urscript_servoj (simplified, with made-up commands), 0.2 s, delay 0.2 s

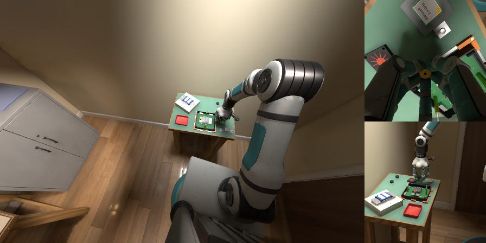R joints -10 37 110 1 33 -85, 551 86 57, 0 1 -100, -7 100 1, 12, tips 0 -15 146, 14 -5 146, 9 11 147, -8 12 146, -13 -4 146. Torso joints 704. Camera 7 209 834, 48 16 -86, 31 -95 0
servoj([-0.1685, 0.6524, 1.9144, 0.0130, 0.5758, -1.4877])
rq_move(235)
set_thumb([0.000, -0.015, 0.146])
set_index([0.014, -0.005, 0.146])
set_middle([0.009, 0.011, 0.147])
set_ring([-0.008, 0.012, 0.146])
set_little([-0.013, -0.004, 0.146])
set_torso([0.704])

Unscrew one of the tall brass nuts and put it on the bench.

servoj([-0.1117, 0.6815, 1.8971, 0.0024, 0.5641, -0.7249])
rq_move(255)
set_thumb([0.000, -0.007, 0.142])
set_index([0.002, -0.002, 0.139])
set_middle([0.000, 0.001, 0.140])
set_ring([-0.002, 0.001, 0.140])
set_little([-0.001, 0.001, 0.140])
